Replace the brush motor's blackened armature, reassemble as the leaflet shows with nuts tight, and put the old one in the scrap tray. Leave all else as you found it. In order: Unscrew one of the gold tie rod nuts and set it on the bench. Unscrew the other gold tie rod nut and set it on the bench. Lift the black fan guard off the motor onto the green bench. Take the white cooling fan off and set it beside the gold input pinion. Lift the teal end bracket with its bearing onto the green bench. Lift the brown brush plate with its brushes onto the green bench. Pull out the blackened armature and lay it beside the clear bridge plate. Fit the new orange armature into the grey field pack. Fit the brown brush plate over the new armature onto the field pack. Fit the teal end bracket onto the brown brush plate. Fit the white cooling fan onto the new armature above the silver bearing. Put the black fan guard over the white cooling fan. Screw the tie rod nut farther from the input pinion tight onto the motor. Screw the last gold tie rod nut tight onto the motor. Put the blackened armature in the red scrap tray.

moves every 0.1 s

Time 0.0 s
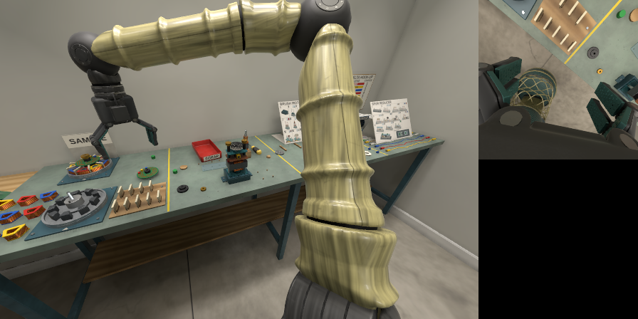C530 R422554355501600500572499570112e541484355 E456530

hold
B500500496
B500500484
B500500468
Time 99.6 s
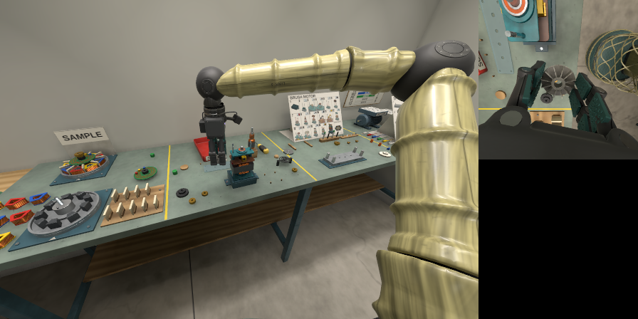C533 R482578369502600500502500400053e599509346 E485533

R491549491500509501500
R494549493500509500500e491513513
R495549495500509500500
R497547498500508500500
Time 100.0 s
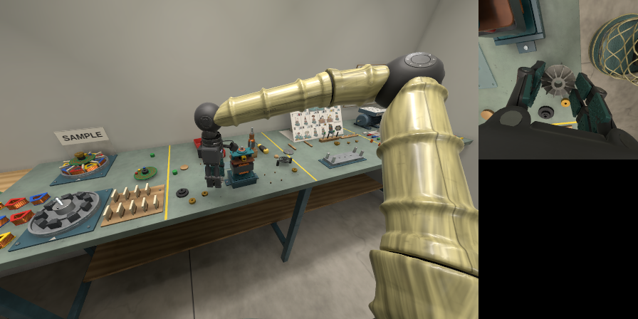C533 R479600366501600500488500401053e594514351 E485533

R499540498500506500500
R499531499500504501500
R499521500
R500513500
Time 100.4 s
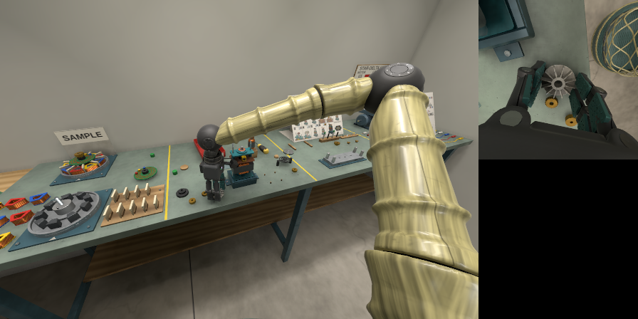C533 R478614366501600500482500402053e592518355 E485533

R500506499
hold
hold
R500501500500500500519
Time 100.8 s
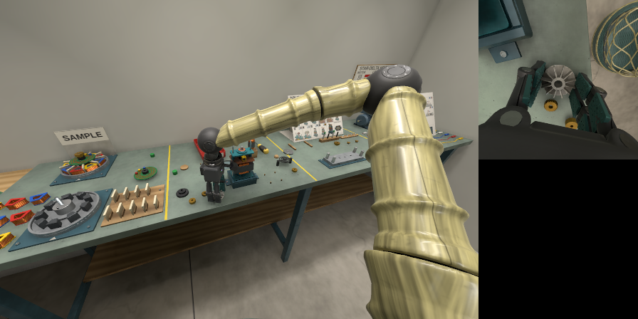C533 R479616366501600500482500402053e591519356 E485533

hold
R500500500
hold
hold
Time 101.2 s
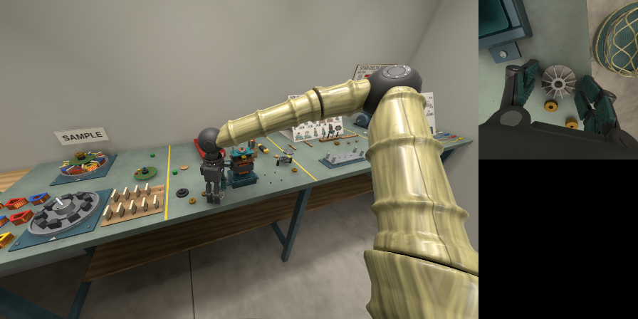C533 R479616366501600500482500402072e591519355 E485533

hold
R500499500
R500492500
R500481500500498500500
R500467500500495500500
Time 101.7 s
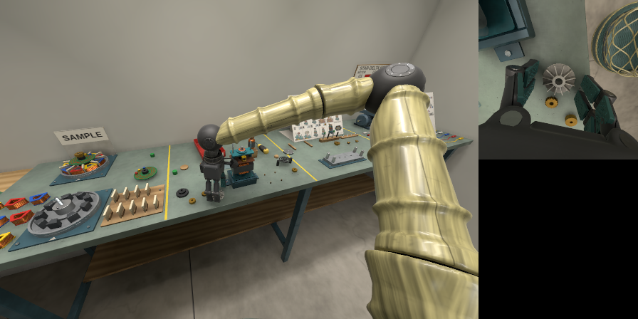C533 R479612366501600500483500401072e592517354 E485533

R501456501500493500500
R503450502500492499500
R504447504500492499500
R505447506500491500500
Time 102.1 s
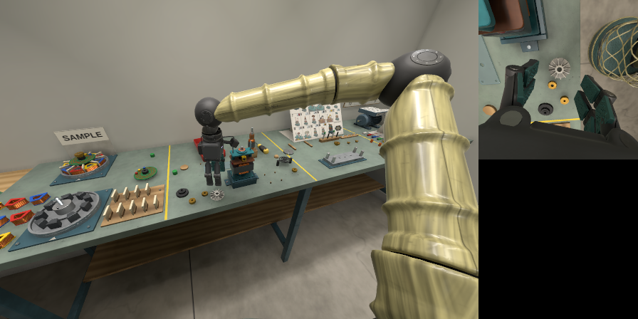C533 R480591367501600500495500400072e596511349 E485533

R507448508500491500500e510493490
R511450511500491500500
R514451514500491499500
R519456519500491499500
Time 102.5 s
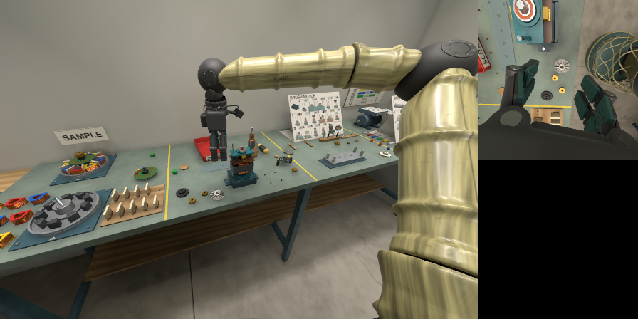C533 R484568372501600500509500400072e601508344 E485533

R524462524500492500500
R528477529500492500500
R530495531500492499500
R526517528500492499500
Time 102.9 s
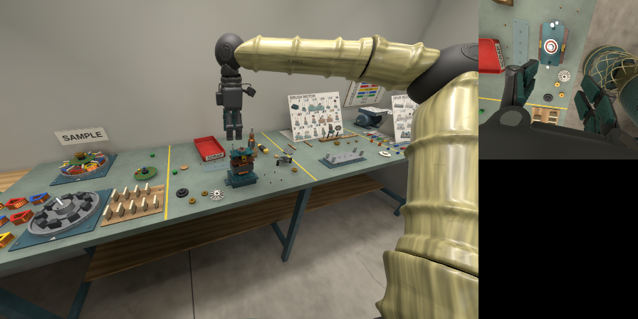C533 R496557384500600500522500402072e608510342 E485533

R521533524500492499500
R514542516500493499500
R507543508501494500500
R502535502501496500500
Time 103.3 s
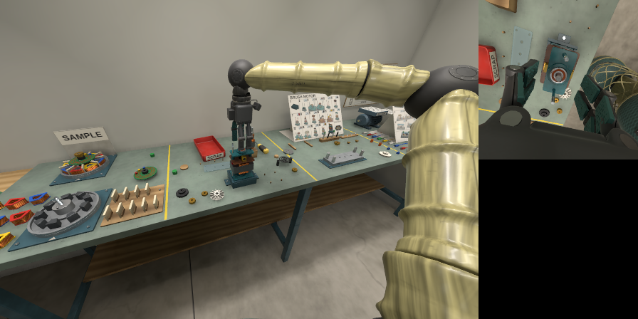C533 R503574391501600500532499405072e614519345 E485533

R500523500
R499512499
R499504499
hold
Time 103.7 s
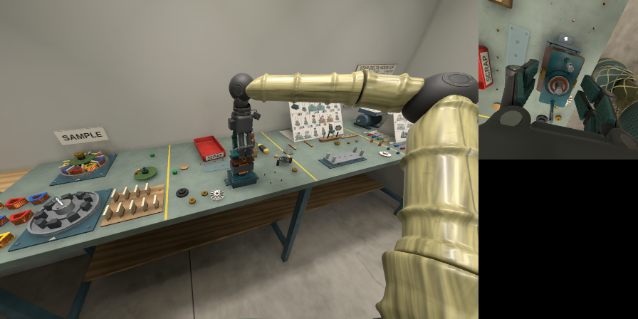C533 R503581391501600500534500406072e614522346 E485533

hold
R500499500500500500468
hold
hold
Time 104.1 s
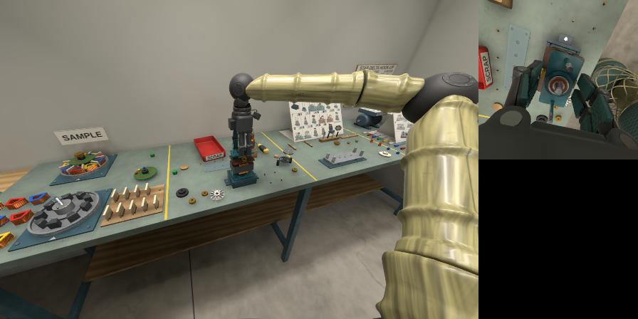C533 R503580391501600500534500406049e614522346 E485533

hold
hold
R499493500
R499485499
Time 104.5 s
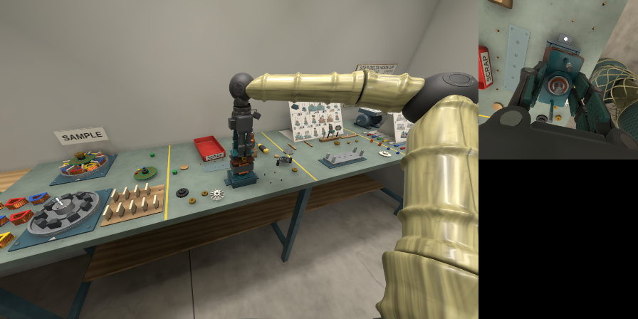C533 R503579391501600500534500406048e614521346 E485533

R499477499500500500490e498495498
R499472500
R500471500
R500470499
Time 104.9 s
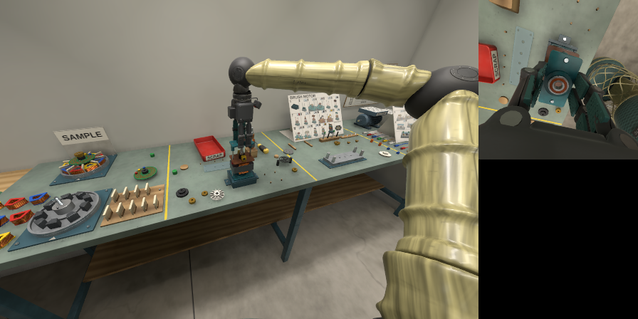C533 R503570391501600500534500406048e613518344 E485533

R501469501500502500500
R503468503500504500500
R510476510500505500500
R518487519500506500500
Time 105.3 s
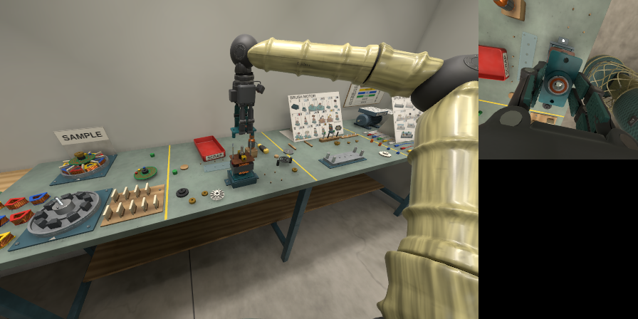C533 R504556392501600500530500405048e613514342 E485533

R526504527500508499500
R531519531500510499500
R531529531501510500500
R528535529501510500500
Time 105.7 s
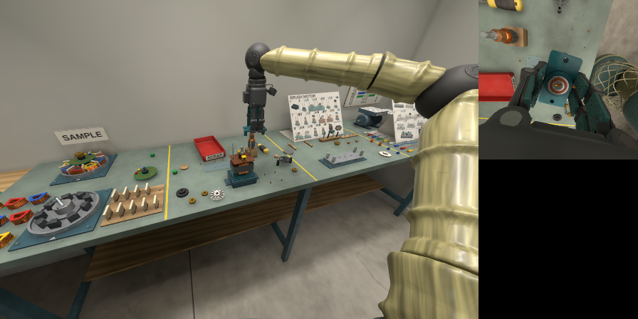C533 R518562406501600500515499401048e618519342 E485533

R525539525500511500500
R522542522501511500500
R519545519501510499500e511522505
R516548516501510500500
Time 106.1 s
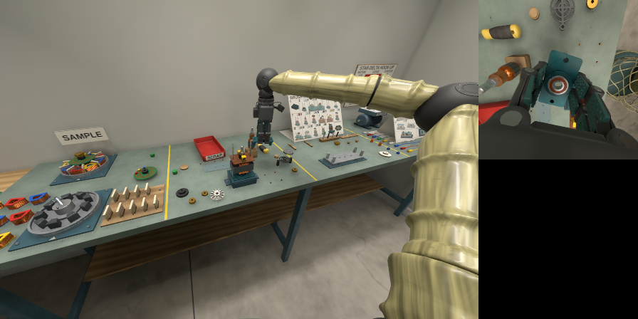C533 R527578416501600500501500400048e623528344 E485533

R512551513500511500500
R509550509500511500500
R504543504501508500500
R501534501501505500500
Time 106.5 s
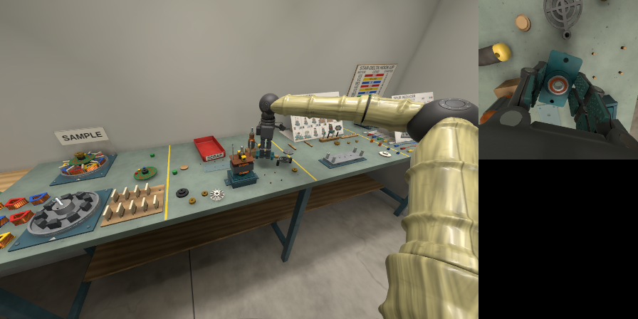C533 R532603421501600500484500401048e625536346 E485533

R500523500
R499514500500501500500
R499506499
R500501499
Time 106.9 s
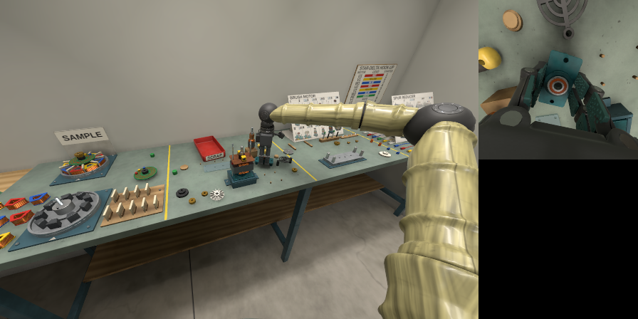C533 R532610421501600500482500402048e625538347 E485533

hold
R500501500
R500499500
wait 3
R499499499500500500540
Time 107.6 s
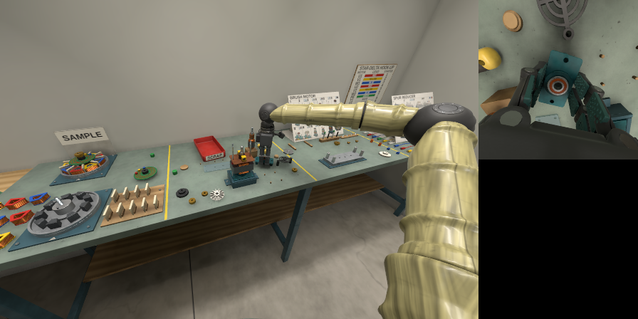C533 R532610421501600500482500402048e625538347 E485533

R499500499
R499501500
hold
hold
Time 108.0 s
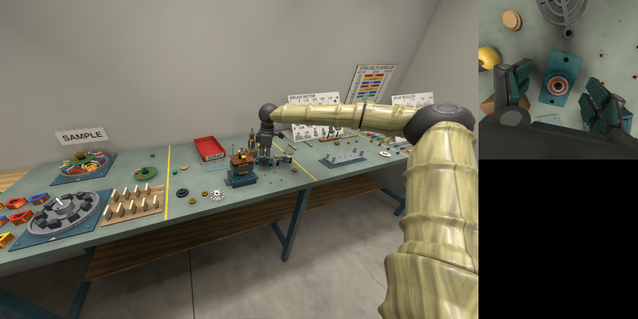C533 R532611421501600500482500402088e625538347 E485533

hold
hold
R500493499500499500500
R500484499
R499471499500497500500
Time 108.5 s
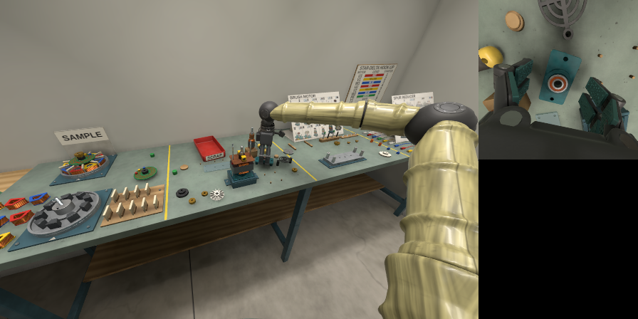C533 R532607421501600500482500402088e625537346 E485533

R497460498500493500500
R495453495500492500500
R494450493500491499500
R490449491500491499500
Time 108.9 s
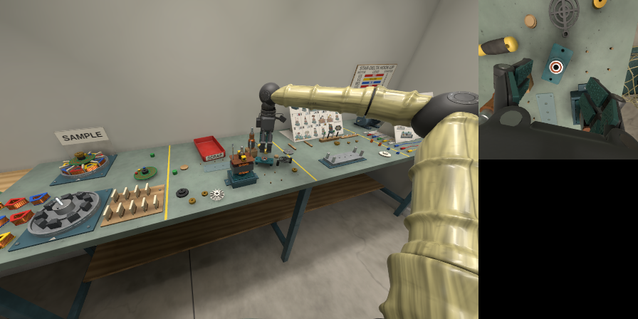C533 R531588419501600500494500400088e624530344 E485533

R486451487500491500500
R483455482500491500500
R479458478500491500500
R472468473500491500500
